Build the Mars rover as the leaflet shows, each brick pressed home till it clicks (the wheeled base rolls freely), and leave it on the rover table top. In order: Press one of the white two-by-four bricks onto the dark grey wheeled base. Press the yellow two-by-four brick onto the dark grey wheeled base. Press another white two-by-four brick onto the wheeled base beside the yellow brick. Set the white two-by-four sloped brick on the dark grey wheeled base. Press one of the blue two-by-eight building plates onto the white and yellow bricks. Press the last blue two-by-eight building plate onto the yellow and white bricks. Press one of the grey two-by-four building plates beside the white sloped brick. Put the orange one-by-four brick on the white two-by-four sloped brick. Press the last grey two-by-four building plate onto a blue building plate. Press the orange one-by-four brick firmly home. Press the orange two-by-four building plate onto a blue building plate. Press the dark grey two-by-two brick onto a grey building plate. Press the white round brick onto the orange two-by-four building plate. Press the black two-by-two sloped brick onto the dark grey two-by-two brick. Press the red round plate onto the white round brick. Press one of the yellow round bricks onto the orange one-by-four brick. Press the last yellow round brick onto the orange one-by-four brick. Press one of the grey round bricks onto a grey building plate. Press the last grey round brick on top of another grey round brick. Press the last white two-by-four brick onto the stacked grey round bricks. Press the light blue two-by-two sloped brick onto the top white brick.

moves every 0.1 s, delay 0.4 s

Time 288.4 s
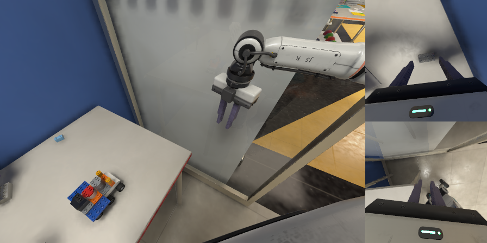C547 R540599342500600500571500429027e607531307 L342629292501600499440501580085e369543225 E485547

L500507501
L501514501
L501516500
L500514499
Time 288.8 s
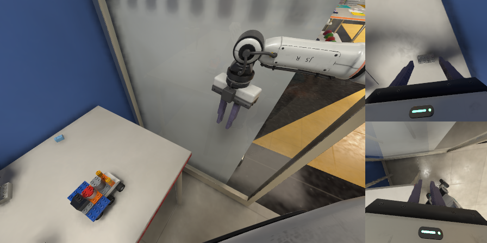C547 R540599342499600500571500429027e607531307 L341629292500600500439500579085e369543225 E485547

L499513500
L500512500
L500507501
L500503500
